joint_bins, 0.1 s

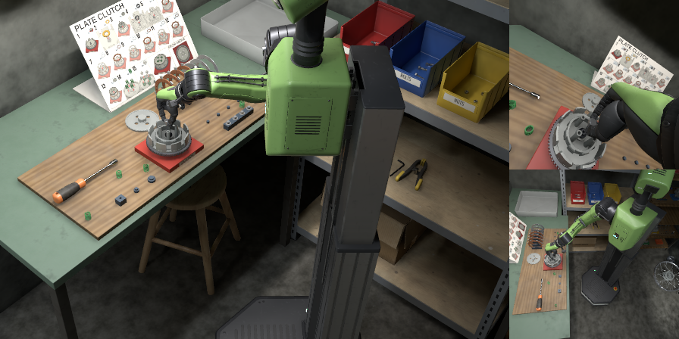R joints -12 36 131 -94 66, 394 -343 985, 8 -1 -100, 65 -76 6, 5, tips 16 32 124, 16 60 126, 7 45 63, -10 43 56. Torso joints 822. Base. Camera 234 1271 2317, -5 -72 -69, -100 3 4

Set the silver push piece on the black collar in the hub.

125 128 126 133 128 0 128 129 127 128 127 127 128 128 128 128 128 128 128 128 128 128
